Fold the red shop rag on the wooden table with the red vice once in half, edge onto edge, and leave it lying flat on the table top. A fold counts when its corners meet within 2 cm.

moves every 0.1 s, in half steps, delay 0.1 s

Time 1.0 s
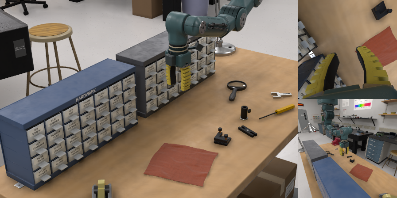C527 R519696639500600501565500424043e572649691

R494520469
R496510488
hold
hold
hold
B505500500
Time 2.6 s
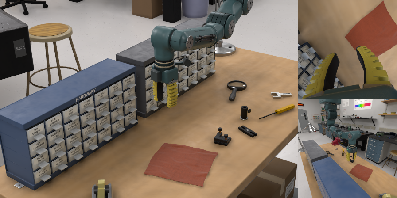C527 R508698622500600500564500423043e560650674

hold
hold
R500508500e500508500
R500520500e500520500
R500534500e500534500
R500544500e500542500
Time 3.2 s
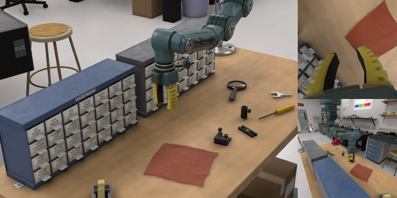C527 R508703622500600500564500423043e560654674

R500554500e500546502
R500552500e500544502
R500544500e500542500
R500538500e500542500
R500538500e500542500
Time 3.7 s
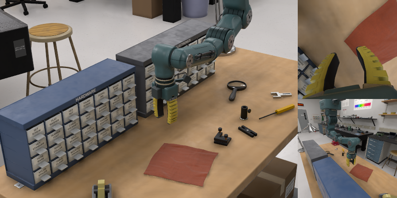C527 R508716622500600500564500423043e560666675

R500540500e500542500
R500542500e500542500
R500542500e500542500
R500540500e500540500
R500536500e500538500
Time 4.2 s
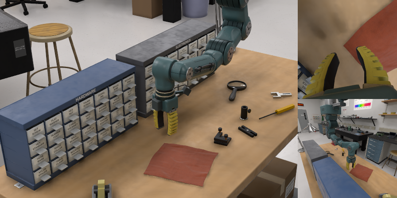C527 R508727622500600500564500423043e560677675

R500528500e500536500
R500514500e500524500
hold
hold
R500502500
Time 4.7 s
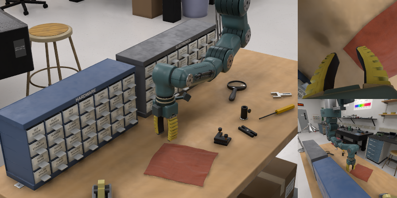C527 R508731622500600500564500423043e560682674

hold
hold
R500512500
R500528502
R502536502
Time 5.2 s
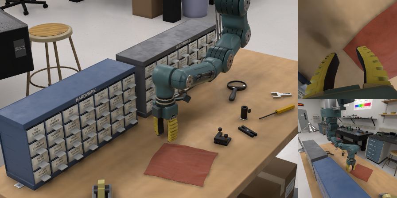C527 R508734622500600500564500423043e560683675

R500536502
R500530500
R500522500
R500512500
R500510502
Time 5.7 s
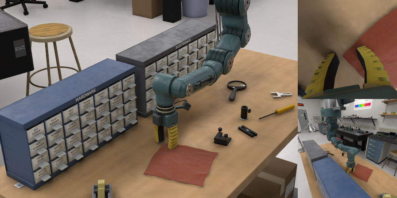C527 R508740622500600499564499423043e560685675

hold
hold
R501508504502502502460
R501508504502502502460
R501508504502500500460
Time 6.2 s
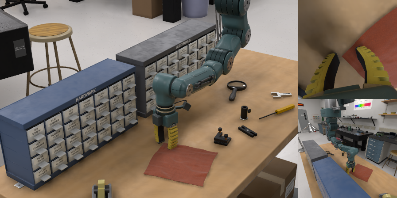C527 R508740621500600499563499423032e560685675

R501508504502500500467
hold
hold
hold
hold
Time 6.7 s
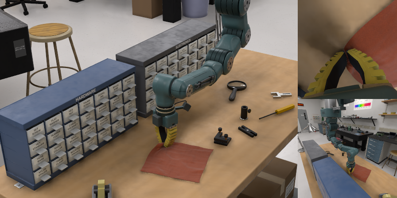C527 R508740622500600500563500423000e560685675

hold
hold
R512484498505488503500
R521466493509478509500
R527458488510472513500
R529462488510470513500
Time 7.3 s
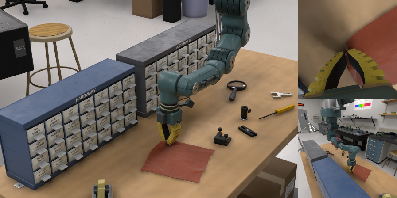C527 R511735620494600504573508432000e563684675

R529472490510468513500
R527480490510468515500
R527484490510470517500
R529486490510470515500
R529490490508468515500
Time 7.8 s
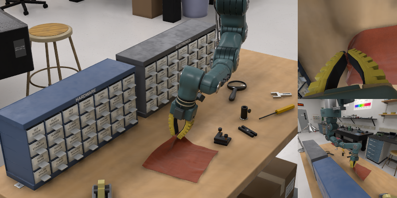C527 R519729618478597510587524458000e567684676

R529494490508468515500
R533500487506468517500
R534504485505470520500
R537512489503470520500
R535516489502470518500
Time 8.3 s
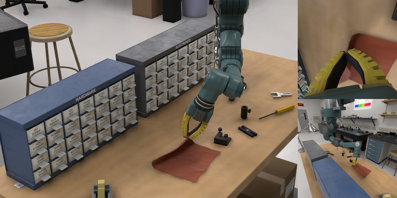C527 R528729614459591505590542487000e572686682

R531516490502472516500
R523514489502478512500
R513508494501488506500
R504502499
R500500500
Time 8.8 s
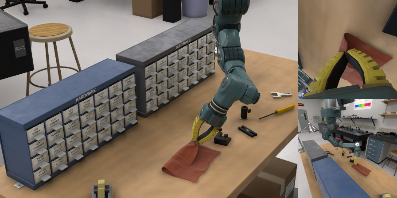C527 R534732613450587499587550502000e574688686

hold
R502500498500498500500
R515504494501490496500
R529508490503480490500
R537510487502476486500
R537512487502476484500
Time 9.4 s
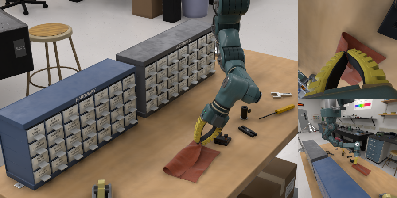C527 R538733611455589495589545511000e574688687

R535510487502476486500
R531508488502480488500
R517504494501488492500
R506502497
hold
